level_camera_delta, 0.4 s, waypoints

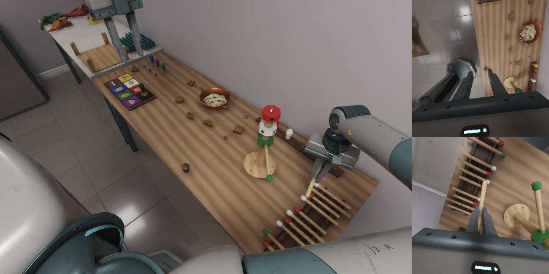R 332 641 390, -1 100 -1, -83 0 56, 11. L -241 305 628, 0 100 0, 76 0 65, 44. Base. Camera 803, -4 74 67, 100 5 0

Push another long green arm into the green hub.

R530480610500585499489 L500500500500500500500 B500500501
